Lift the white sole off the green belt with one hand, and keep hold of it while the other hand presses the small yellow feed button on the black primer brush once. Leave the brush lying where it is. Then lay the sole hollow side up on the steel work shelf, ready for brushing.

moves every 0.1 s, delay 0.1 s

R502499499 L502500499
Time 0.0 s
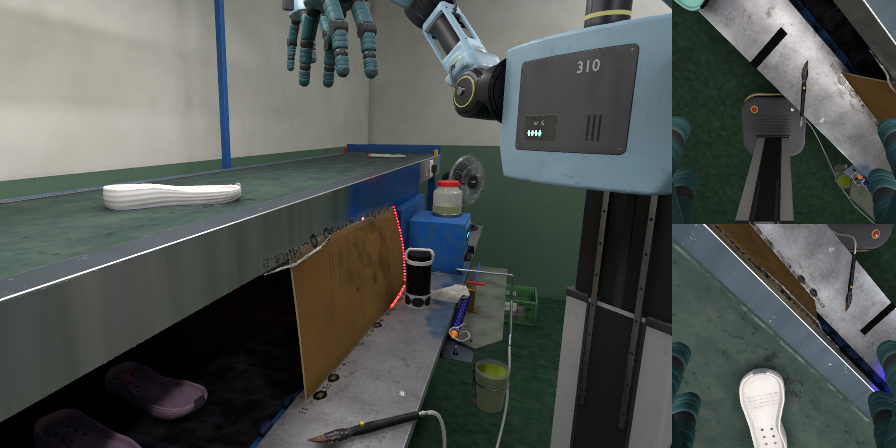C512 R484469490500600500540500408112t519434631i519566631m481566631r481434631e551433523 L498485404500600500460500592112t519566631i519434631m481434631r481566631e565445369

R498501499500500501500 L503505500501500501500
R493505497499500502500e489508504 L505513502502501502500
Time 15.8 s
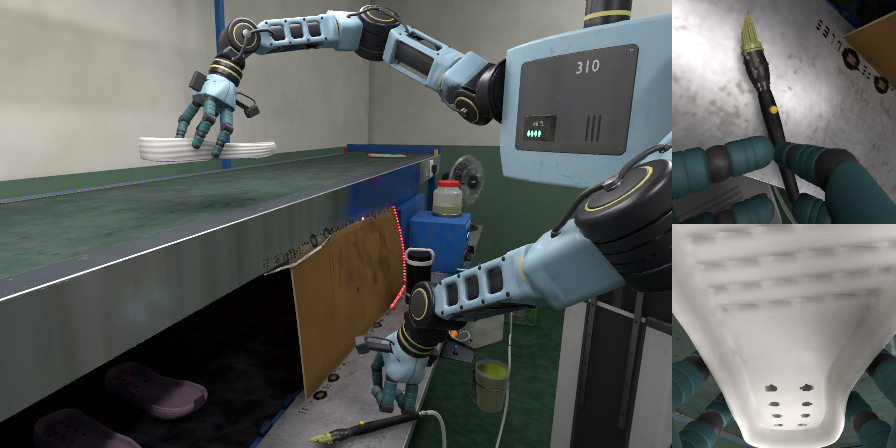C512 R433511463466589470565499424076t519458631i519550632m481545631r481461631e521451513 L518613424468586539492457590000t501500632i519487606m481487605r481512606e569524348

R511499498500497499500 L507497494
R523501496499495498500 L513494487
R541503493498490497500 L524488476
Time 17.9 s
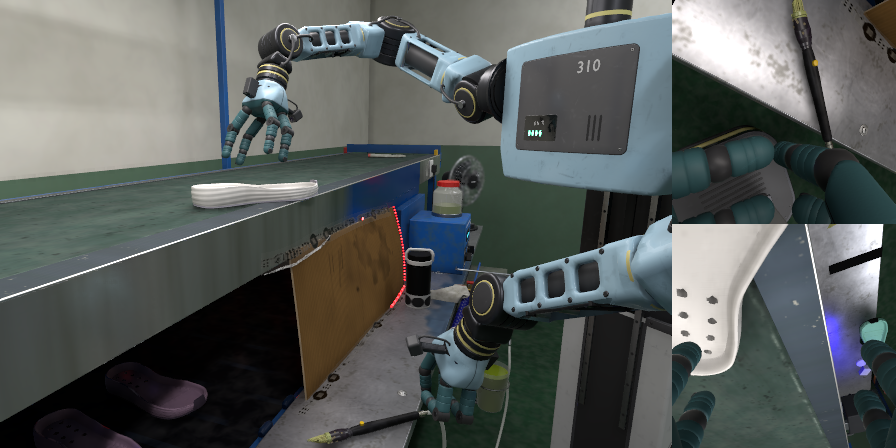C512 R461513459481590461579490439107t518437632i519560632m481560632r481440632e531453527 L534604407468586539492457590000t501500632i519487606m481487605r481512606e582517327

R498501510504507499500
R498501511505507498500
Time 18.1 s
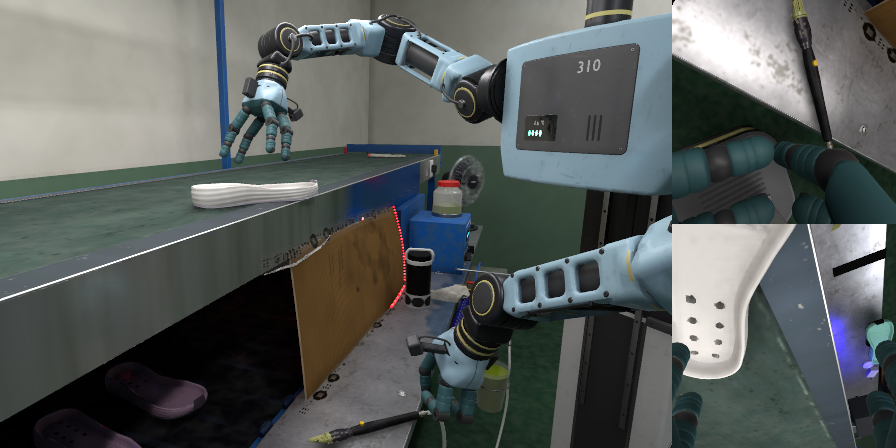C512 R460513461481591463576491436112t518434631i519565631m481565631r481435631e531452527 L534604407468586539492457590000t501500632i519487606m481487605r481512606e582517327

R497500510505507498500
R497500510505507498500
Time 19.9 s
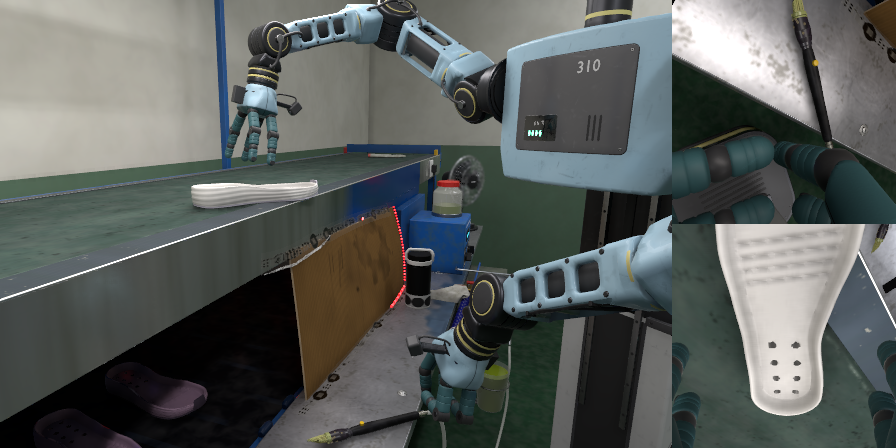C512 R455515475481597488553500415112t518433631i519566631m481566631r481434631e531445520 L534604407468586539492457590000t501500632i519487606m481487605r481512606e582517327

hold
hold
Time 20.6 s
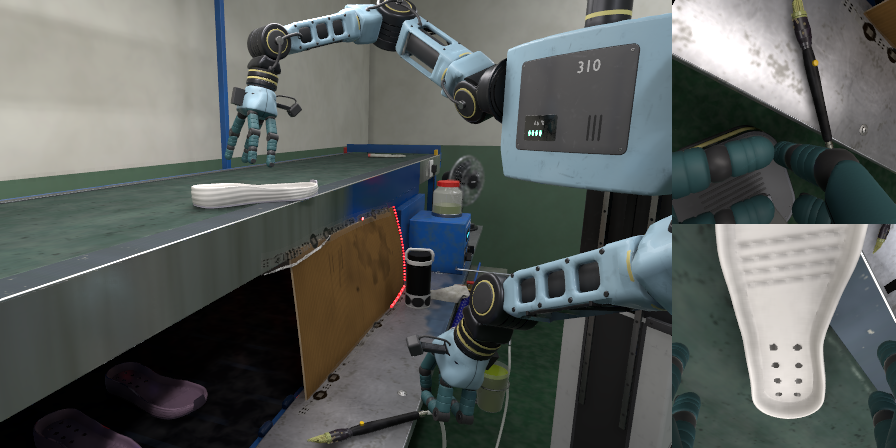C512 R455517475481597488553500415112t518433631i519566631m481566631r481434631e530445519 L534604407468586539492457590000t501500632i519487606m481487605r481512606e582517327

R498531498
R499530498
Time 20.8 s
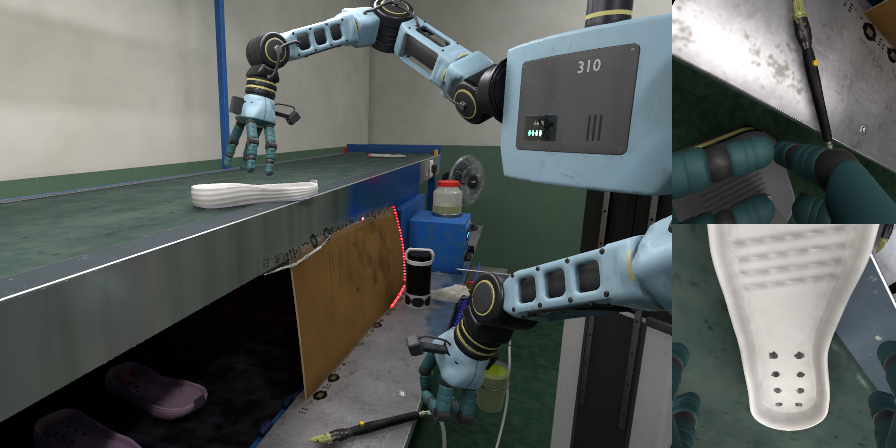C512 R454522474481597488553500415112t518433631i519566631m481566631r481434631e528447519 L534604407468586539492457590000t501500632i519487606m481487605r481512606e582517327

R500524499
R501517499
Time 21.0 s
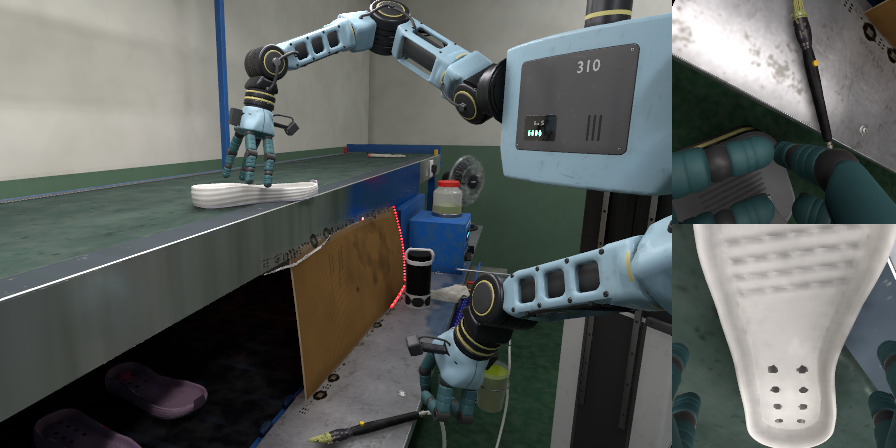C512 R453527474481598488553500415112t518433631i519566631m481566631r481434631e526448518 L534604407468586539492457590000t501500632i519487606m481487605r481512606e582517327

R501510500
hold
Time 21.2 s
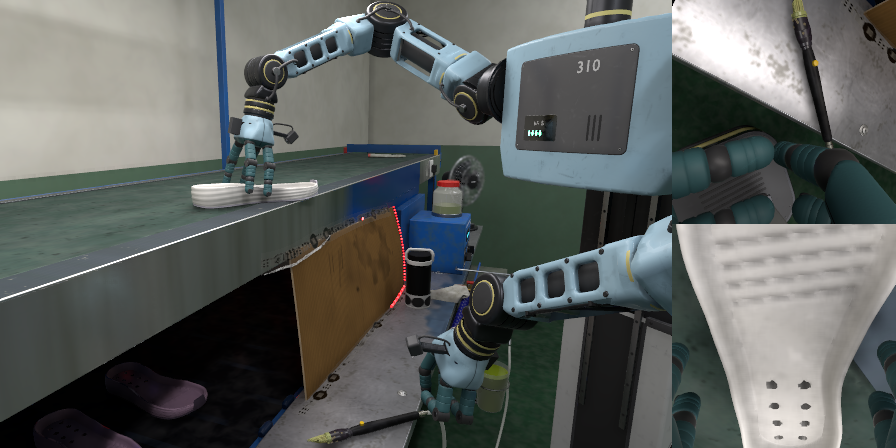C512 R453531474481597488553500415112t518433631i519566631m481566631r481434631e525449517 L534604407468586539492457590000t501500632i519487606m481487605r481512606e582517327

hold
hold
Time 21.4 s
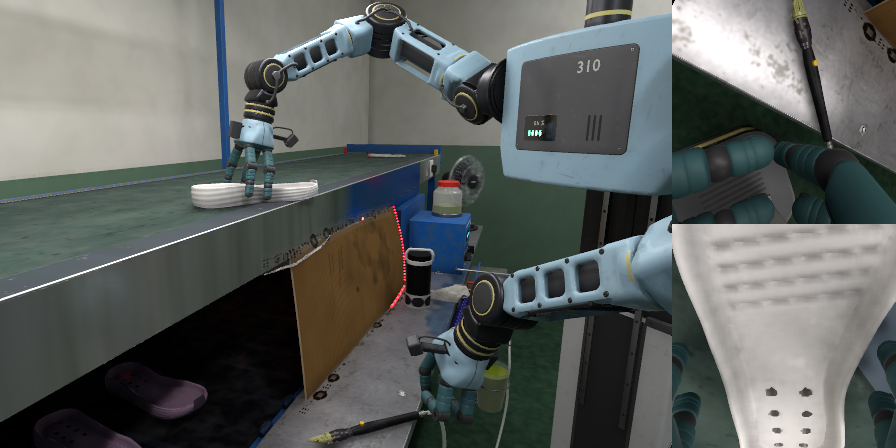C512 R453532474481597488553500415112t518433631i519566631m481566631r481434631e525449517 L534604407468586539492457590000t501500632i519487606m481487605r481512606e582517327

R502499499
hold
Rt500506500i500495500m500495500r500505500
hold
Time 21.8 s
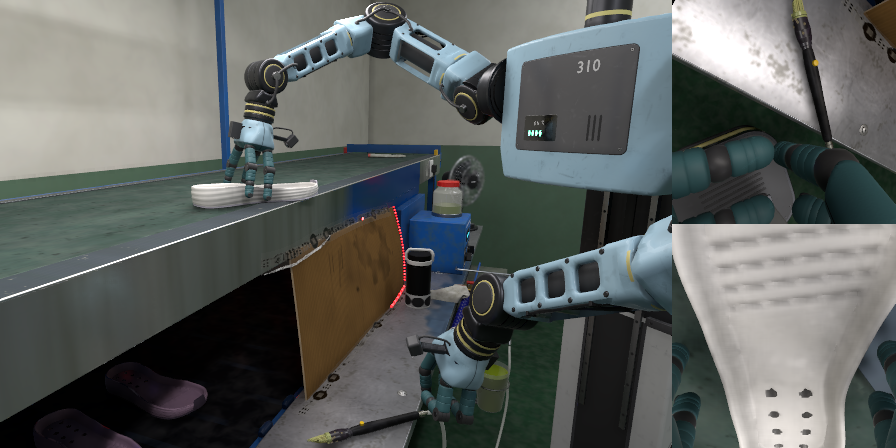C512 R453532474481597488553500415112t518434631i519566631m481565631r481435631e525449517 L534604407468586539492457590000t501500632i519487606m481487605r481512606e582517327

Rt500505500i500495500m500495500
Rt500505500i500495500m500495500r500504500
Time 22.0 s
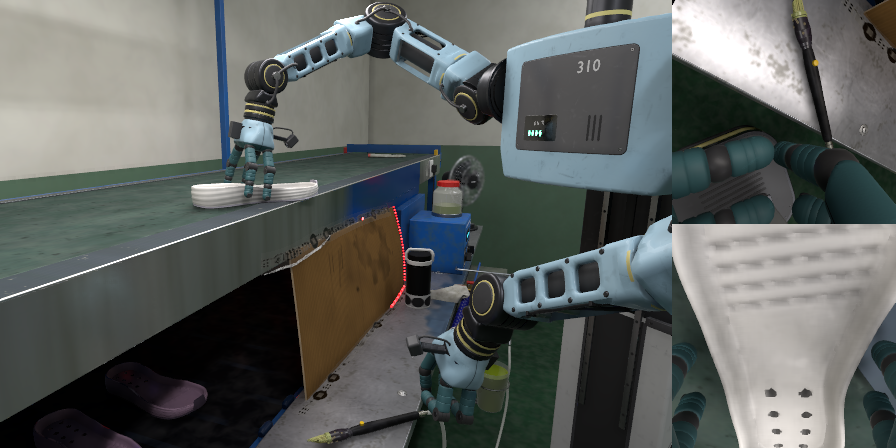C512 R453532474481597488553500415105t518439631i519561631m481561631r481439631e525449517 L534604407468586539492457590000t501500632i519487606m481487605r481512606e582517327

Rt500505500i500495500m500495500r500504500
Rt500505500i500495500m500496500r500504500
Rt500505500i500495500m500496500r500504500
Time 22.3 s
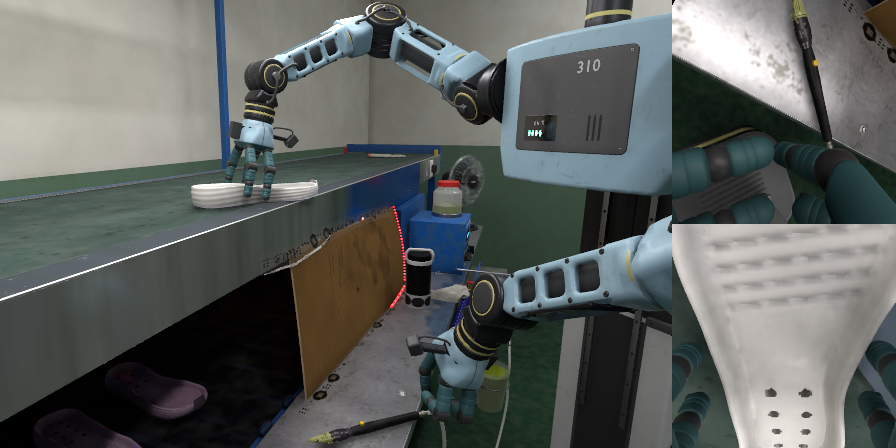C512 R453532474481597488553500415099t518443631i519558631m481558631r481441632e525449517 L534604407468586539492457590000t501500632i519487606m481487605r481512606e582517327

Rt500505500i500495500m500496500r500504500
Rt500505500i500495500m500496500r500504500
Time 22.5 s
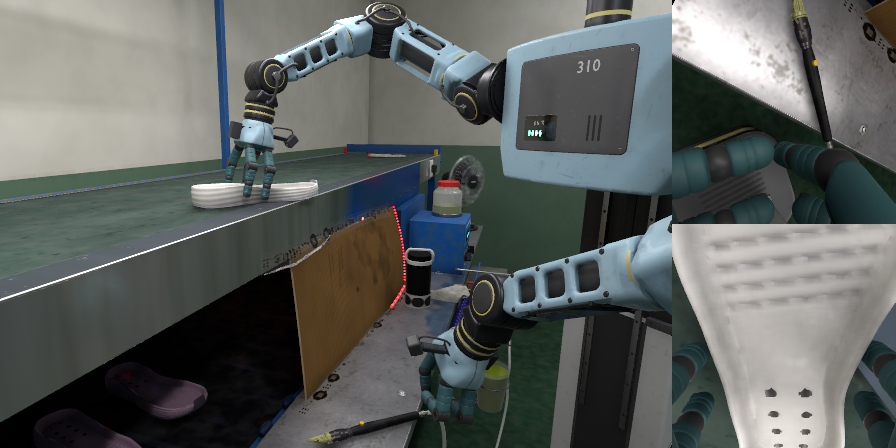C512 R453532474481597488553500415091t518447631i519554631m481555631r481444632e525449517 L534604407468586539492457590000t501500632i519487606m481487605r481512606e582517327

Rt500505500i500495500m500496500
Rt500505500i500495500m500496500r500503500
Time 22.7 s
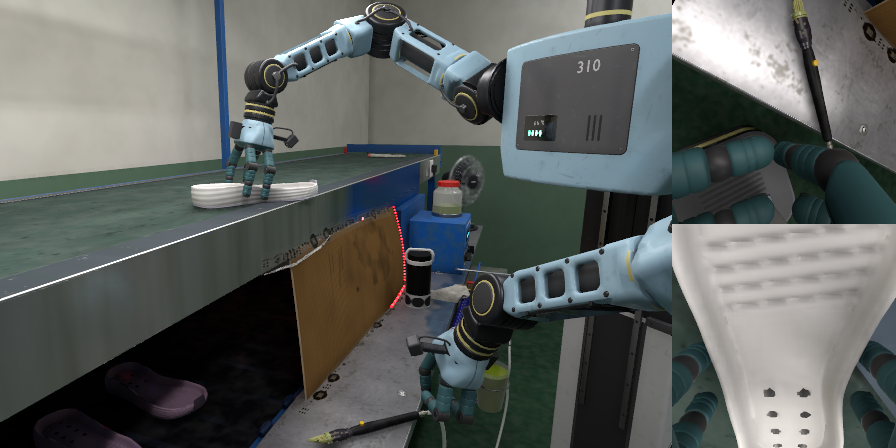C512 R453532474481597488553500415086t518450631i519552631m481553631r481447632e525449517 L534604407468586539492457590000t501500632i519487606m481487605r481512606e582517327

Rt500505500i500495500m500496500r500503500
Rt501500500i500501500m500496500r500504500
Rt500499500i500501500m500496500
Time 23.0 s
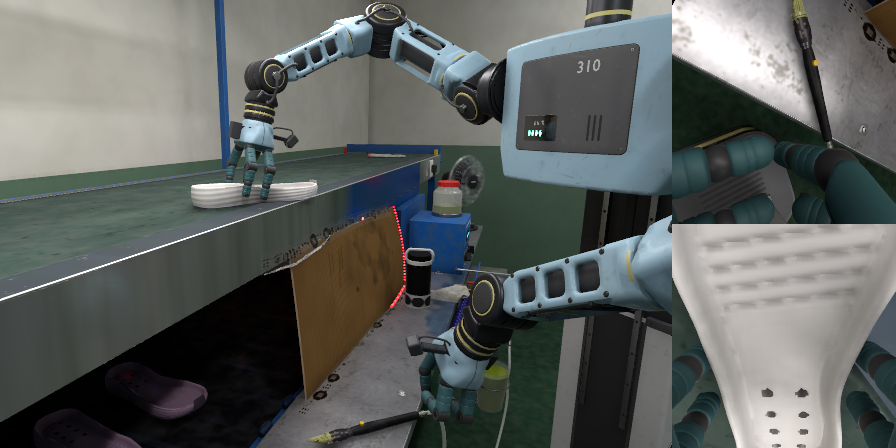C512 R453532474481597488553500415082t519452631i519550631m481549631r481449632e525449517 L534604407468586539492457590000t501500632i519487606m481487605r481512606e582517327

Rm500496500r500504500
Rm500496500r500504500
Rm500495500
Rr500504500
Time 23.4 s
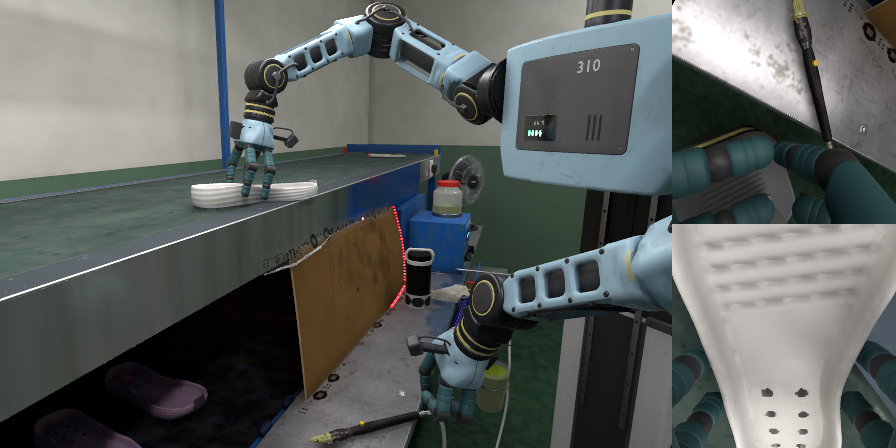C512 R453532474481597488553500415084t519451631i519551631m481546631r481453631e525449517 L534604407468586539492457590000t501500632i519487606m481487605r481512606e582517327

Rt500501500m500501500r500504500
hold
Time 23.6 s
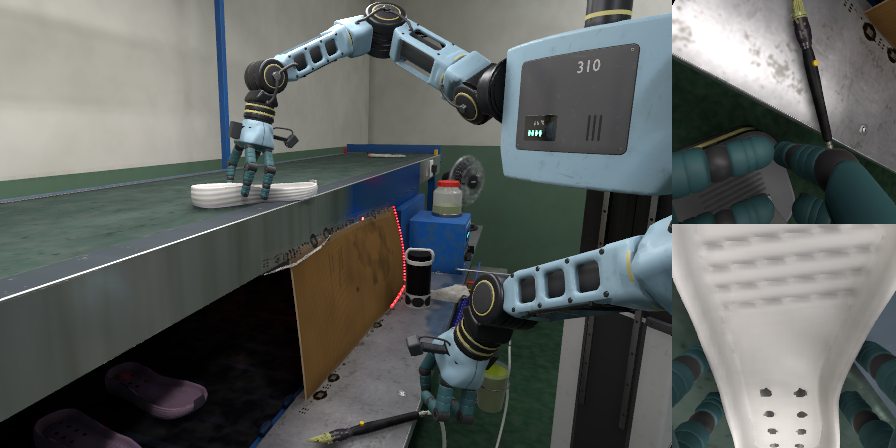C512 R453532474481597488553500415084t519451631i519551631m481545631r481455631e525449517 L534604407468586539492457590000t501500632i519487606m481487605r481512606e582517327

Rt500507501i500489501m500489500r500508500
Rt500520499i500470498m500470496r500527496
Rt500531496i500453492m500454488r500544489
Rt500534494i500451489m500452485r500547486
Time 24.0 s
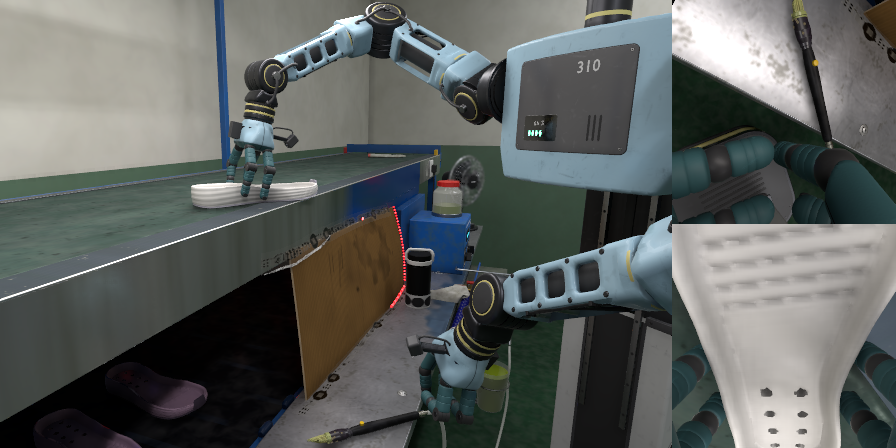C512 R453532474481597488553500415078t519454631i519548631m481543631r481457631e525449517 L534604407468586539492457590000t501500632i519487606m481487605r481512606e582517327

Rt500532495i500450489
Rm500452485
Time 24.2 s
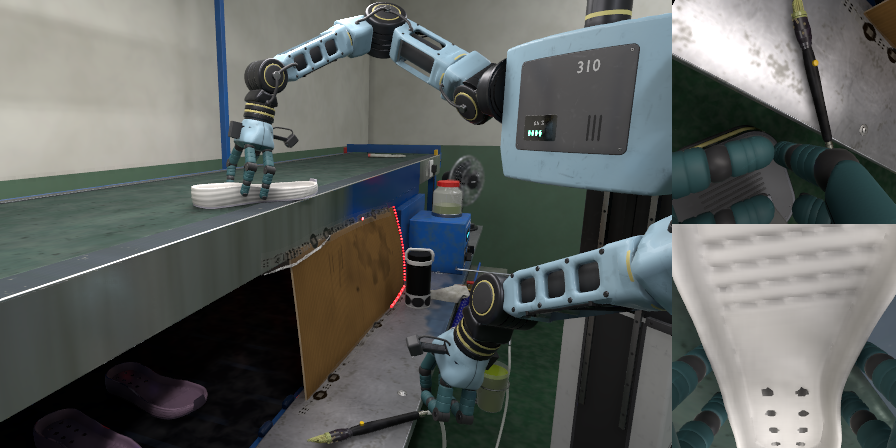C512 R453532474481597488553500415077t519455631i519548631m481543631r481459631e525449517 L534604407468586539492457590000t501500632i519487606m481487605r481512606e582517327

hold
hold
hold
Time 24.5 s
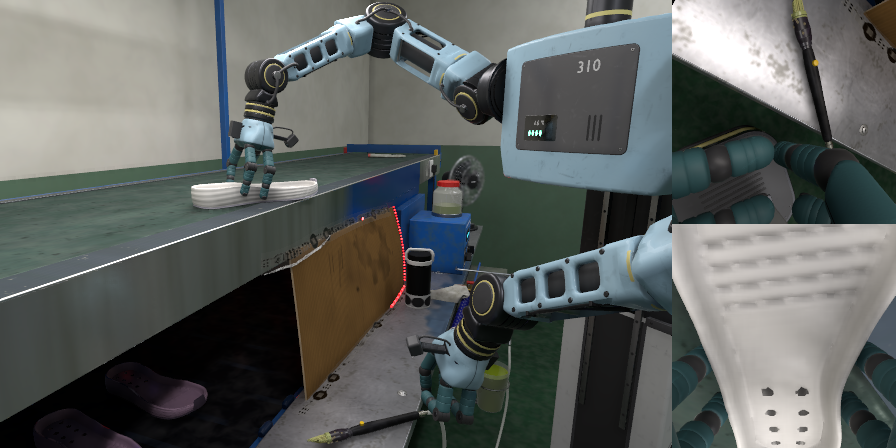C512 R453532474481597488553500415077t519455631i519548631m481542631r481459631e525449517 L534604407468586539492457590000t501500632i519487606m481487605r481512606e582517327

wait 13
R502495500
R502485500
R505472498500498500500
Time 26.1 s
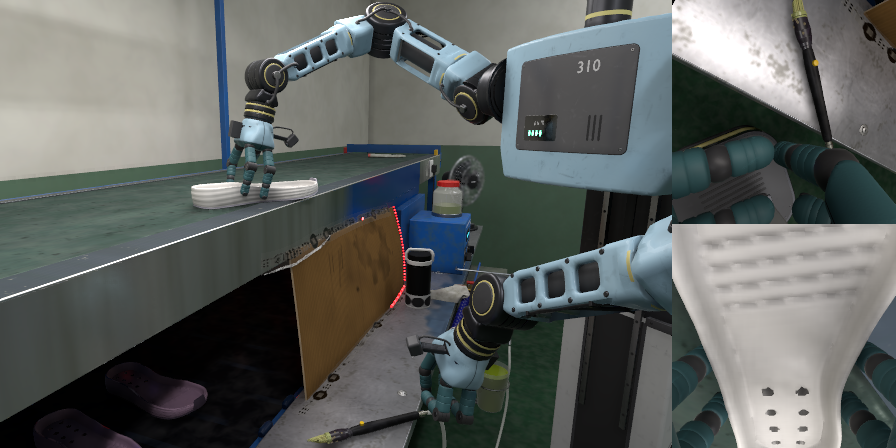C512 R453531474481597488553500415077t519455631i519548631m481542631r481459631e525449517 L534604407468586539492457590000t501500632i519487606m481487605r481512606e582517327

R510459496500495500500
R514457495500493500500 L502500499
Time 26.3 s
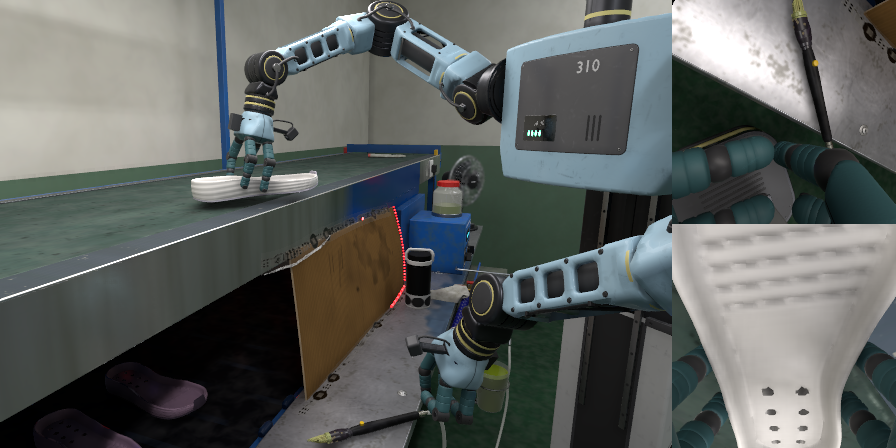C512 R454527474481597488554500416077t519455631i519548631m481542631r481459631e526448518 L534604407468586539492457590000t501500632i519487606m481487605r481512606e582517327

R515465495501492500500e511495507
R512478496501493500500e506499505
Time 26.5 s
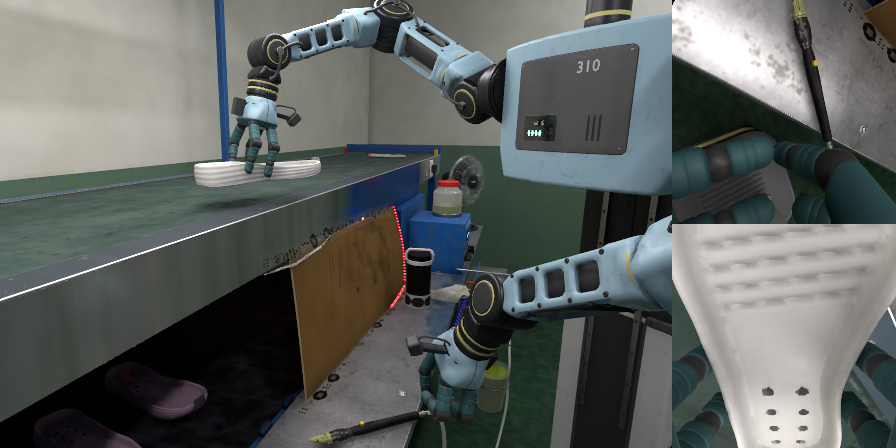C512 R456519473481597487557500418077t519455631i519548631m481542631r481459631e529446519 L534604407468586539492457590000t501500632i519487606m481487605r481512606e582517327

R507489497e502501503
hold
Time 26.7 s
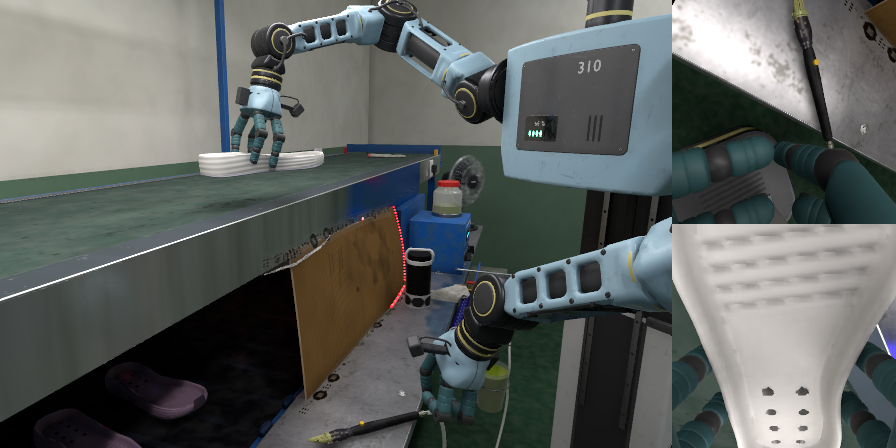C512 R458516472482597487560501420077t519455631i519548631m481542631r481459631e531446520 L535604406468586539492457590000t501500632i519487606m481487605r481512606e582517327

hold
hold
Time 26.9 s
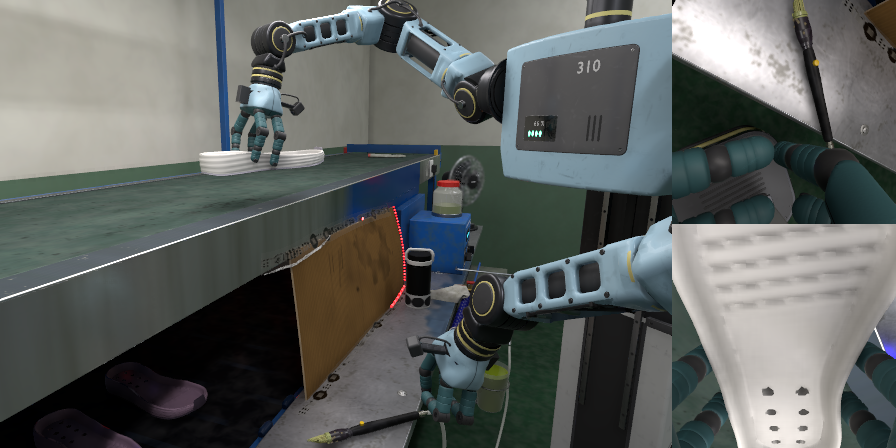C512 R458516472482597487561501421077t519455631i519548631m481542631r481459631e531446521 L534604406468586539492457590000t501500632i519487606m481487605r481512606e582517327

hold
R511499498499497499500
R521499496498494498500
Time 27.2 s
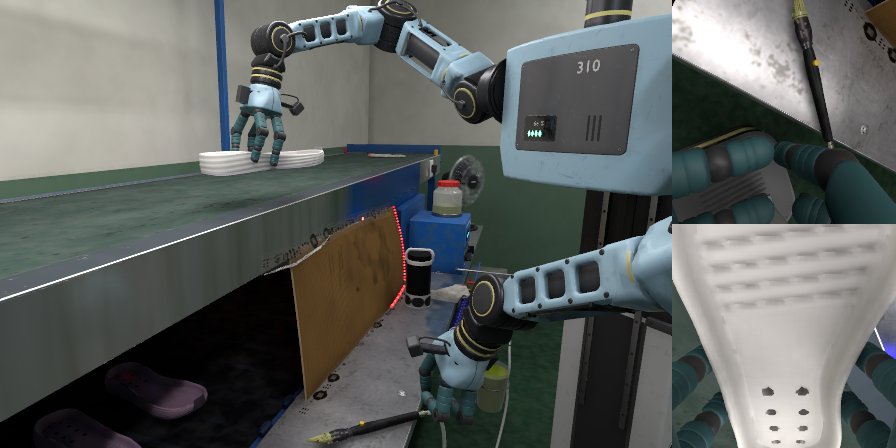C512 R458516472482597487561500421077t519455631i519548631m481542631r481459631e531446521 L534604407468586539492457590000t501500632i519487606m481487605r481512606e582517327

R537500494496488497500
R551500493494483496500
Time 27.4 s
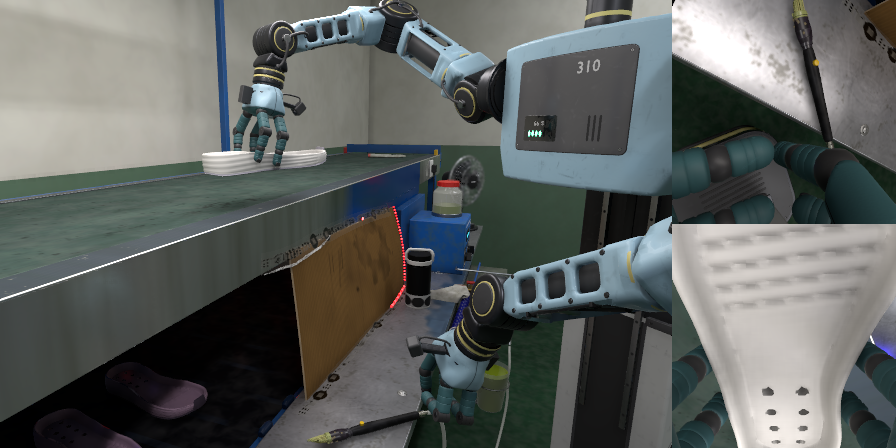C512 R460516472483597485563499423077t519455631i519548631m481542631r481459631e532446522 L534604406468586539492457590000t501500632i519487606m481487605r481512606e582517327

R560500491493479495500
R564501490493478494500
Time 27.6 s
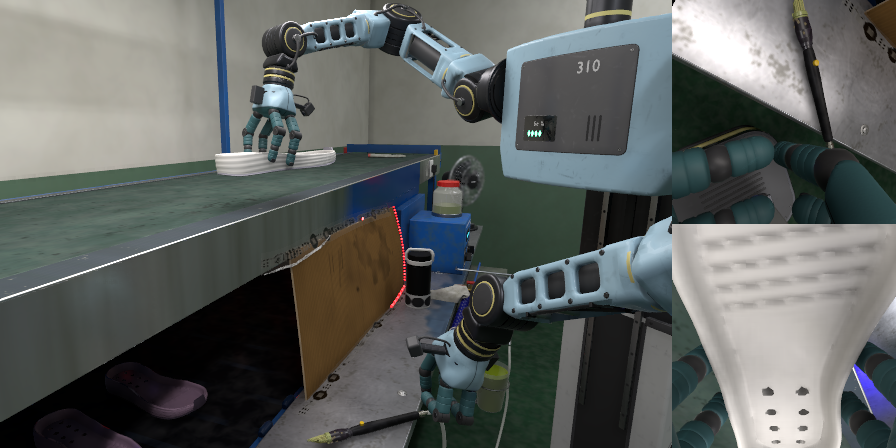C512 R467516471486597481569496428077t519455631i519548631m481542631r481459631e535448527 L534604406468586539492457590000t501500632i519487606m481487605r481512606e582517327

R564502490493478494500
R563505490493478494500
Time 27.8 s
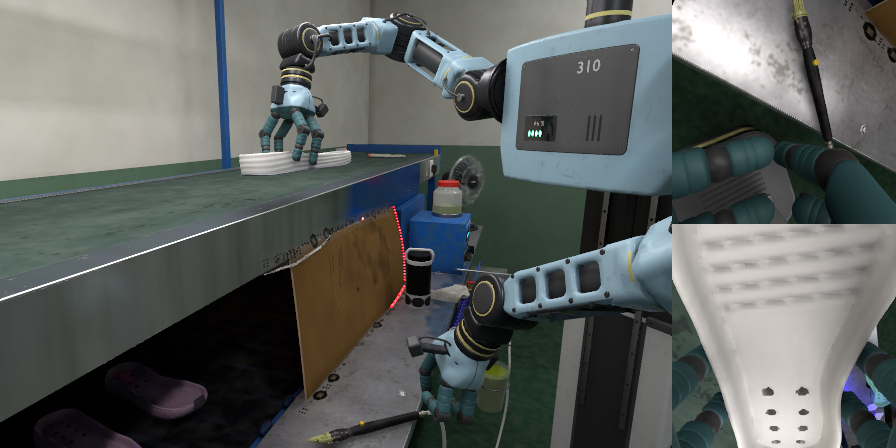C512 R478516469491597476578491438077t519455631i519548631m481542631r481459631e539451533 L535604407468586539492457590000t501500632i519487606m481487605r481512606e582517327

R559509492493477493500
R554516494494478494500
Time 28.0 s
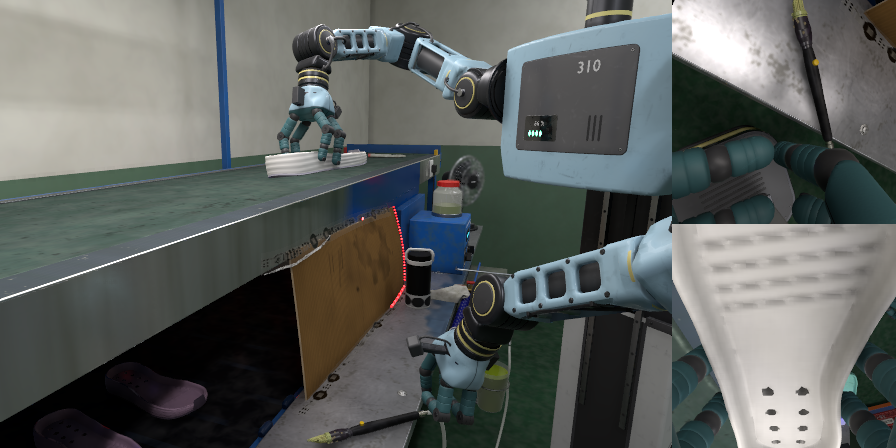C512 R488517467497596471584486448077t519455631i519548631m481542631r481459631e543456537 L534604407468586539492457590000t501500632i519487606m481487605r481512606e582517327

R549528497496483496500
R544540501498489499500
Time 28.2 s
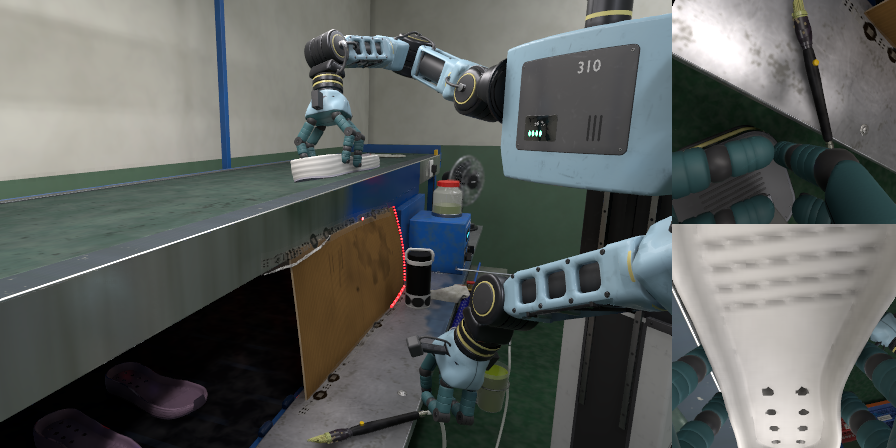C512 R497519466505594467590482460077t519455631i519548631m481542631r481459631e545460541 L534604407468586539492457590000t501500632i519487606m481487605r481512606e582517327

R536552505500494502500
R528559508501498503500
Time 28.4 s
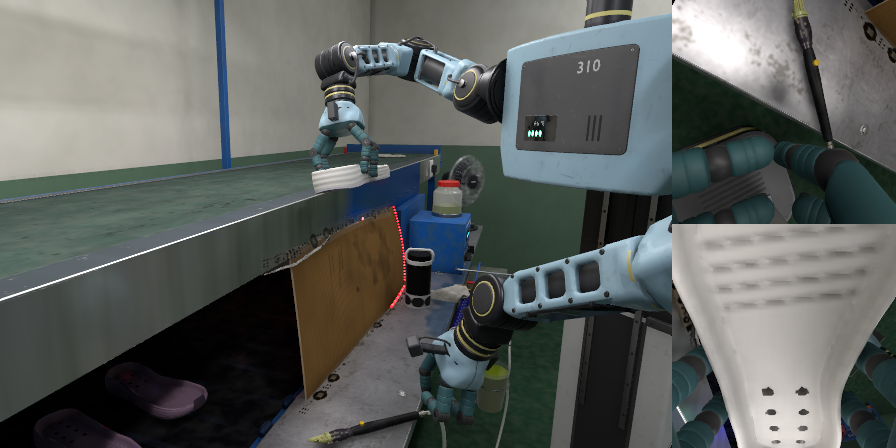C512 R504525466508594466592480467077t519455631i519548631m481542631r481459631e548461543 L534604407468586539492457590000t501500632i519487606m481487605r481512606e582517327

R521563510502499504500
R517565511502500504500
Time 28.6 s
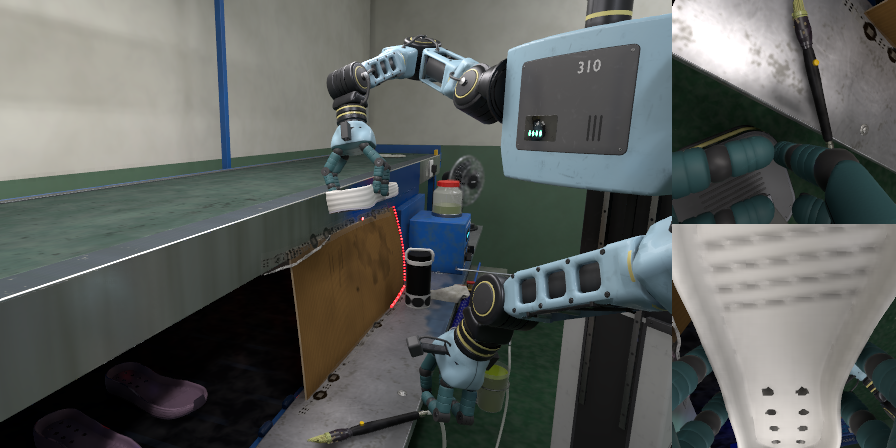C512 R509535467507594467593482469077t519455631i519548631m481542631r481459631e550460543 L535604406468586539492457590000t501500632i519487606m481487605r481512606e582517327

R516565512502500504500
R515565512502500504500
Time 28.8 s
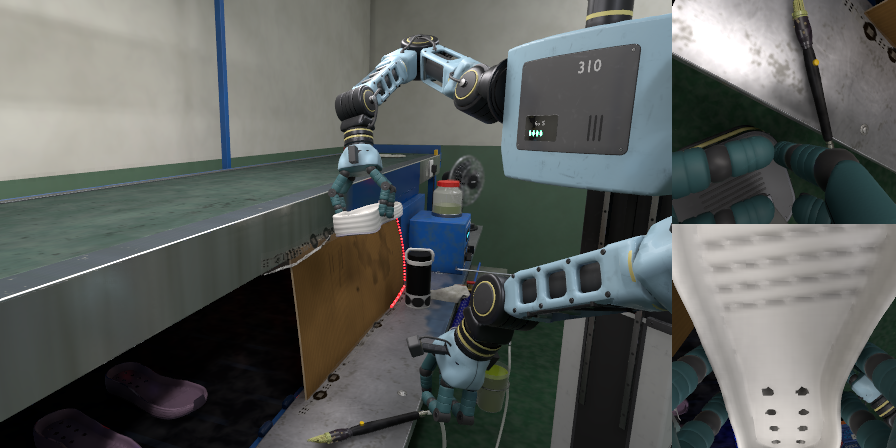C512 R512546469505594468594484469077t519455631i519548631m481542631r481459631e549460542 L535604406468586539492457590000t501500632i519487606m481487605r481512606e582517327

R515565513502500505500
R515565514502500505500
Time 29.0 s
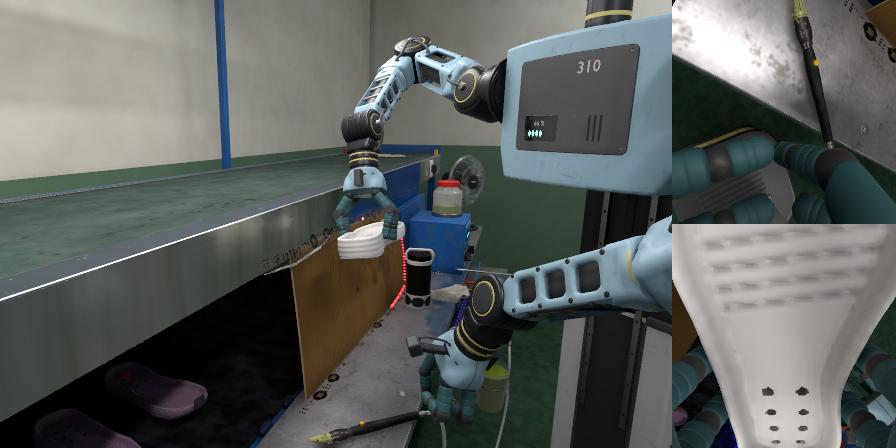C512 R514557471503595468594486469077t519455631i519548631m481542631r481459631e546462542 L534604407468586539492457590000t501500632i519487606m481487605r481512606e582517327

R515565515502500505500
R515565516502501504500
